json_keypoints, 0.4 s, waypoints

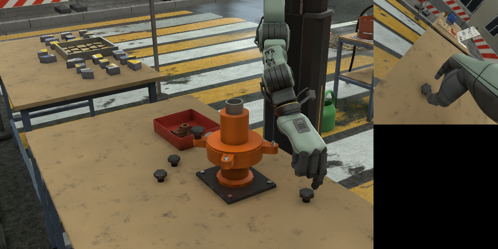R 597 433 856, 0 0 -100, 47 88 0, 31, tips 19 21 149, 19 91 150, 8 52 89, -13 49 80. Base. Camera 1483 853 1440, -66 -62 -41, -67 74 -5
{"arm": {"points": [596.5, 432.4, 975.9, 585.1, 410.2, 855.8, 609.0, 455.2, 856.0], "thumb": [19.3, 21.5, 148.6], "index": [19.4, 90.7, 149.8], "middle": [8.2, 52.5, 89.2], "ring": [-13.3, 48.8, 80.0]}, "base": [0.0, 0.0, 0.000]}

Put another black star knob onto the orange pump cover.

{"arm": {"points": [592.6, 434.1, 931.2, 581.4, 412.1, 811.0, 605.2, 456.9, 811.3], "thumb": [19.3, 21.6, 148.6], "index": [19.8, 90.4, 149.8], "middle": [8.2, 52.8, 88.8], "ring": [-13.3, 48.8, 79.2]}, "base": [0.1, 0.0, 0.000]}
